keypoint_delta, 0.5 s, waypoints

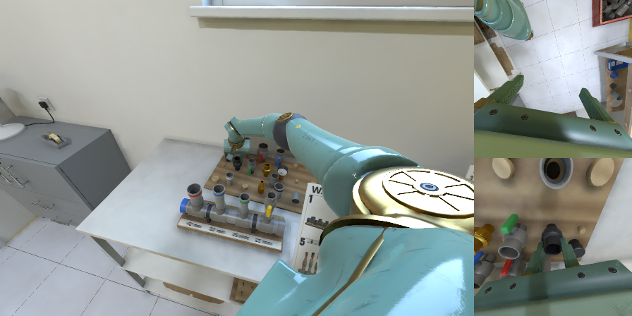R 2 569 668, 3 96 26, -100 1 7, 30. L -522 113 -386, 0 100 0, -70 0 -72, 110. Base. Head -46 40. Camera 642, 0 64 77, 100 0 0

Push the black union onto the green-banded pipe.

R500440476494500498514499501 L500500500
